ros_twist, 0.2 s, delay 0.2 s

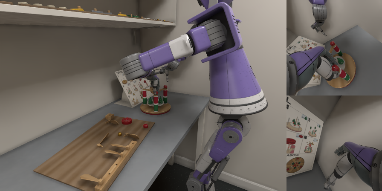R 490 -399 172, 27 -32 -91, 59 -69 42, 96, tips 15 -12 123, 21 106 124, 4 106 125, -13 107 122. L 376 -13 156, -1 -1 -100, -24 97 -1, 20, tips 16 -30 124, 24 -64 125, 6 -65 125, -10 -41 61. Base. Camera -135 899 501, 53 -78 -33, -84 -54 -4

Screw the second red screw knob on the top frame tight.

right_twist: {linear: {x: 0.000, y: 0.000, z: 0.000}, angular: {x: 0.00, y: 0.00, z: 0.00}}
right_gripper: {position: 0.096}
right_thumb: {thumb_x: 0.000, thumb_y: 0.000, thumb_z: 0.000}
right_index: {index_x: 0.000, index_y: 0.000, index_z: 0.000}
right_middle: {middle_x: 0.000, middle_y: 0.000, middle_z: 0.000}
right_ring: {ring_x: 0.000, ring_y: 0.000, ring_z: 0.000}
left_twist: {linear: {x: -0.001, y: -0.001, z: -0.004}, angular: {x: -0.02, y: -0.04, z: -1.75}}
left_gripper: {position: 0.005}
left_thumb: {thumb_x: -0.002, thumb_y: 0.025, thumb_z: 0.006}
left_index: {index_x: 0.004, index_y: -0.010, index_z: 0.005}
left_middle: {middle_x: -0.001, middle_y: -0.013, middle_z: 0.002}
left_ring: {ring_x: 0.000, ring_y: -0.005, ring_z: -0.007}
cmd_vel: {linear: {x: 0.000, y: 0.000}, angular: {z: 0.00}}
